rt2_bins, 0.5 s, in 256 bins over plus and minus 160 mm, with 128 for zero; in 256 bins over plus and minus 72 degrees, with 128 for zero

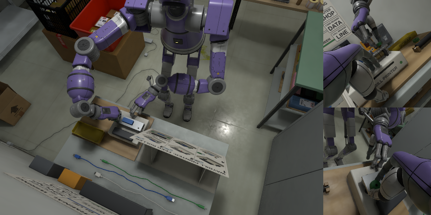R 527 -241 110, 1 1 -100, -48 88 0, 10, tips 16 30 124, 15 66 125, 7 44 63, -10 42 56. L 446 -152 52, 45 -26 -85, -73 43 -52, 60, tips 15 -9 124, 24 -85 126, 7 -85 125, -10 -40 66. Base. Camera 887 151 1086, -43 -15 -89, -22 97 -6

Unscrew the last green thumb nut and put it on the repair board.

0 128 128 128 128 128 160 255 127 128 128 128 128 128 128 129 127 128 129 127 128 128 128 128 128 128 134 128 128 128 128 128 128 128 128 128 128 128 128 128 128 128
